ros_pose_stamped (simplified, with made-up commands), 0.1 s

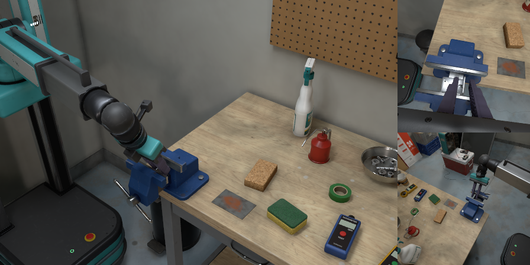R 752 4 115, -1 47 -88, 100 3 0, 25. Camera 1473 -664 944, -53 61 -59, 77 64 -2
pose: {position: {x: 0.7523, y: 0.0040, z: 0.1149}, orientation: {x: -0.675, y: -0.698, z: -0.167, w: 0.172}}
gripper: {position: 0.0245}

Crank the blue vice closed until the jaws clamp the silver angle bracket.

pose: {position: {x: 0.7525, y: 0.0018, z: 0.1258}, orientation: {x: -0.675, y: -0.698, z: -0.167, w: 0.171}}
